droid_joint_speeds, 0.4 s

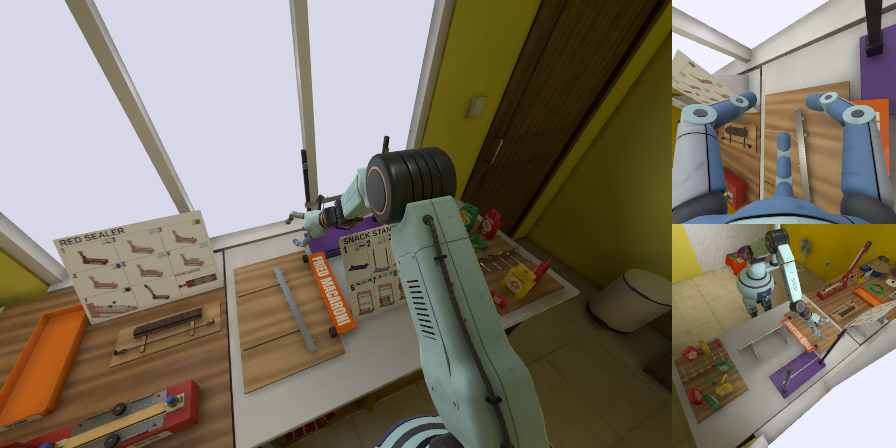R joints 5 44 91 91 35 50, 693 85 989, 58 52 -62, -39 -49 -78, 61, tips 0 -43 147, 32 18 147, -32 18 147. Torso joints 318. Base. Camera 47 180 1578, 70 -26 -66, -35 -94 0

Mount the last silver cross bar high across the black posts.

[-0.25, 0.01, -0.03, -1.13, 0.06, 0.60, 0.68, 0.000, 0.009, -0.002, -0.005, -0.004, -0.003, 0.005, -0.002, -0.003, 0.000, 0.000, 0.000, 0.000]
